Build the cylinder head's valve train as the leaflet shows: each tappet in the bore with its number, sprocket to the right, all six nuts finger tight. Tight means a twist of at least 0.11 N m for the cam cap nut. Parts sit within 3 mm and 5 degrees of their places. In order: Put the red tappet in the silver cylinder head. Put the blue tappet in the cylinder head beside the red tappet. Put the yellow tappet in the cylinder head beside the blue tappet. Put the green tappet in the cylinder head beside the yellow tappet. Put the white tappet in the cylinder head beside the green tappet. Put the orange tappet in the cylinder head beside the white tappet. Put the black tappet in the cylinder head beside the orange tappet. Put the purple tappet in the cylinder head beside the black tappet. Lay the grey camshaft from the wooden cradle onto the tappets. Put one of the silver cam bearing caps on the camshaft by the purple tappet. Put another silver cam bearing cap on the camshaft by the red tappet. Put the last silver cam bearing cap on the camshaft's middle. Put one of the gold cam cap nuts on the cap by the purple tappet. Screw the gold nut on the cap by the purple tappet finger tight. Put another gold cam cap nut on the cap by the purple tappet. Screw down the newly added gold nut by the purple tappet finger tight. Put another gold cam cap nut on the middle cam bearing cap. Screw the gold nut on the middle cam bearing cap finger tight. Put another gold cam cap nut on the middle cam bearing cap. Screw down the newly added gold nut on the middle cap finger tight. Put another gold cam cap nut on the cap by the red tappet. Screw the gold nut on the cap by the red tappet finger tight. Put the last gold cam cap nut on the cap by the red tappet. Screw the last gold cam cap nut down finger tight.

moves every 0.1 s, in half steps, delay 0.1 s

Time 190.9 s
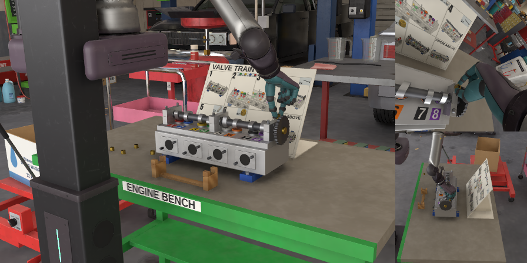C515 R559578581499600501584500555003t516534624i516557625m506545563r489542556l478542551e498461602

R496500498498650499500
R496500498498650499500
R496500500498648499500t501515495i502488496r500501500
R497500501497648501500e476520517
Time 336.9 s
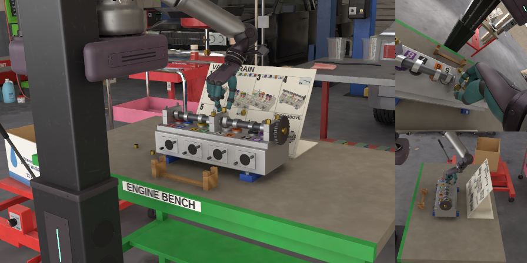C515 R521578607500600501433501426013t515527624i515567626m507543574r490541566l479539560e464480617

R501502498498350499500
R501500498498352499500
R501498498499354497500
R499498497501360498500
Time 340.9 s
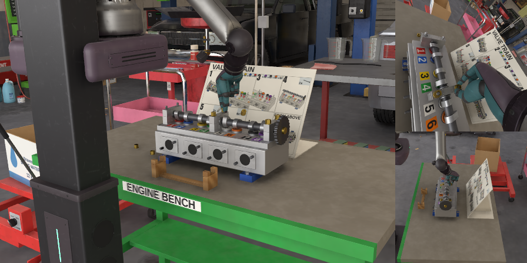C515 R521578608500600500489500599003t516533624i516556626m507545563r490543556l478542550e478464611

R499500493498650499500
R499500493498650499500
R497498492499650497500e376470499
R497498492498650499500
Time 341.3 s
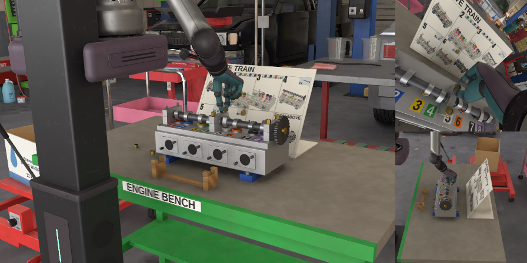C515 R522578608500600501568500574003t516532624i516556625m507545563r490543555l478542550e466455610

R496500494498652499500
R496500496500652500500
R494500495500650500500e377562509
R493500496499650502500t501516495i502489496e413576513
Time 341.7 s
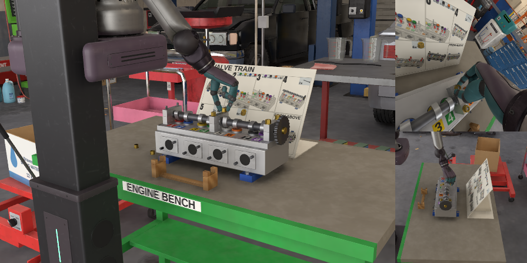C515 R522578607500600501600500497003t516531624i516555625m507545563r490543555l478542550e446455610

R494500499499650502500e460578518
R496500500497650501500
R496500500497650501500
R496500498497648501500
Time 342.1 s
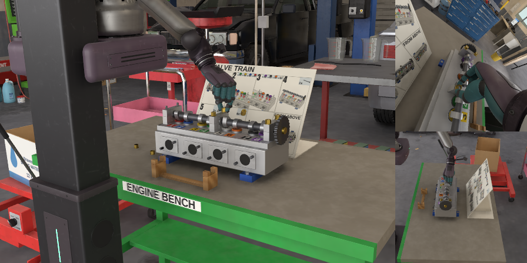C515 R522579607501600501563500423003t514533624i516556626m507545563r490543555l478542550e436467613

R496498498499644502500t505514496i502486495
R498498499498634504500
R498500499500612504500
R498500499500588504500
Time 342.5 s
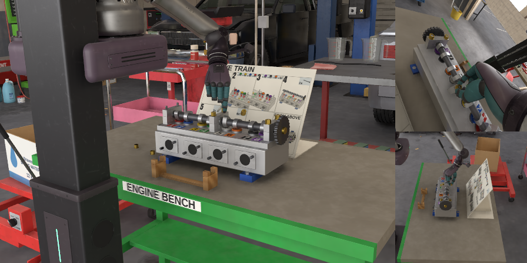C515 R521578607502600500488500401002t514533624i516557626m507545563r490543555l478542550e450474617

R498500499501554503500
R500500500501528503500
hold
hold
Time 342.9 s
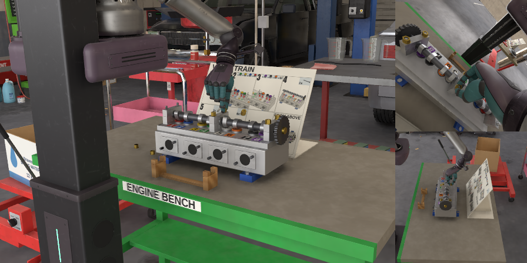C515 R521578607501600499458500409002t514534624i516557626m507545563r490543555l478542550e460475617

hold
R501500498502496501500t503510497i502489496
R501500498502490501500t501503499i500496499
R501498498502474501500t500499500i500501500
R499498497500454500500t500497500i500503500
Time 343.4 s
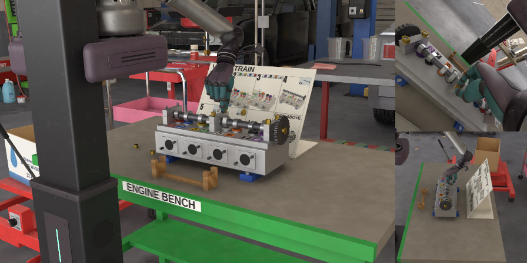C515 R521578607500600500459500409002t515534624i516558626m507545563r490543555l478542550e461475617

R499496497500420500500t500495500i500504499
R499494497500390500500t500492500i499509499m500501503r500498504l500498504
R499494497500366500500t500496501i499509499m500499505l500499503e388474487
R499494497500354500500i499505500m499499508r500498507l501498506
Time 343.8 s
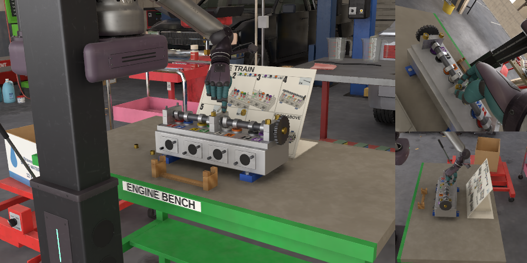C515 R522578607501600500495500400010t514529624i516563626m507545563r490543556l478541551e452473617

R498496495498350499500i500499500l500499502
R500496496498348499500i500498500m499501504r500500502l501498503
R498498495498348499500i500498500m500500502r500500502l501499503
R500498496498346499500m500500502r500500502
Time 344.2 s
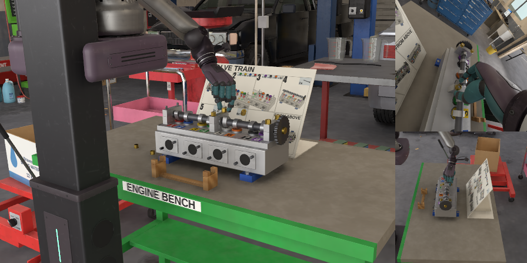C515 R522578608500600501570501429013t514527625i515567625m506544571r490541563l478539556e436466613

R498498495498346499500m500500502
R497498496499346497500m500500502r500500502l500500501e611438488
R496498498501346498500m500500502e631460491
R494498499502346501500r500499501
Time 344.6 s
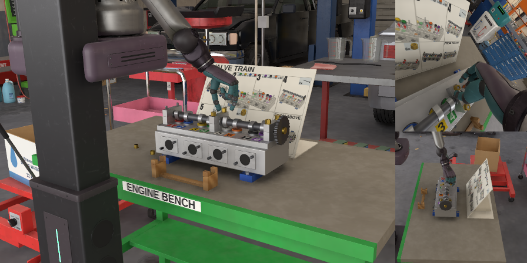C515 R522578607500600499600500507013t514527625i515567626m506544573r490541565l479539559e446454610

R492500498501348503500l500501501e640504493
R493500496503348504500e630522495
R492500494501348503500e614536494
R495500493501348503500e597544497
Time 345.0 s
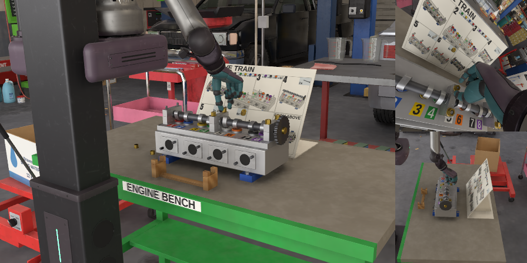C515 R522578608501600499559500581013t514527625i515567626m506543574r490540566l479539560e467453609

R495502491501348503500e580554500
R498502490501348503500e564558502
R500504491498346504500e543562508
R500504491499346502500e526560511
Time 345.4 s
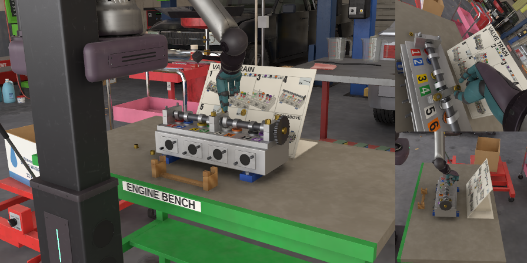C515 R521578608501600501477500597013t514527625i515567626m506543574r490540566l479539560e480460609

R502504492497348501500e508562515
R502502492499348502500e491556518
R501500494499350502500e477552520
R503498495499356502500
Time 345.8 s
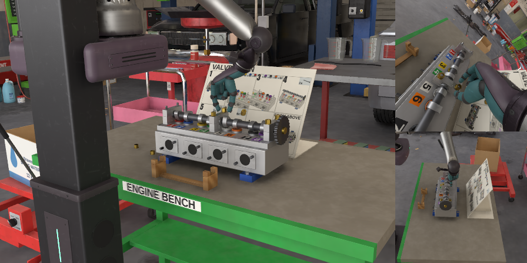C515 R521579608500600500411500546013t514527625i515567626m506543574r490540566l479539560e482470611

R502498496500376500500
R501498498498400499500
R501500498498436499500
hold
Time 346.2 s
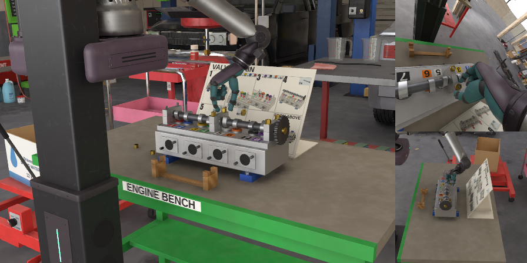C515 R521578607500600500404500474013t514527625i515567626m506543574r490540566l479539560e476476614

hold
hold
Ri500499500
hold
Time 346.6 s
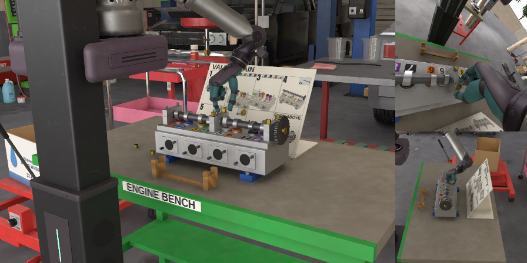C515 R521579607500600499408500460013t514527625i515567626m506543574r490540566l479539560e474477615

hold
Ri500498499
R499498497
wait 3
R501498498502502501500t500507500i500497501
R501498498502504501500
R499498497500508500500t500507499i500496500
R499500497500512500500t501506500i501493500
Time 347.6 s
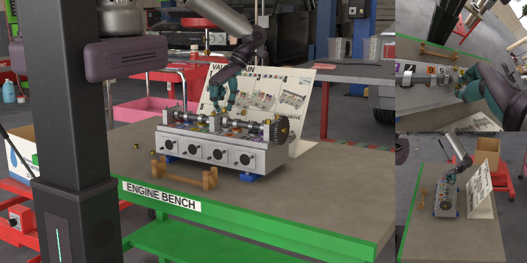C515 R521578607500600500408500461007t515531625i515564626m506543574r490540566l479539560e474476615

R499500497500520500500t501501500
R500500496500530500500i501494500
R500500496500544500500t500505499i500496499
R500500496500560500500t501512497i501492497m500500498r500500499l500500499
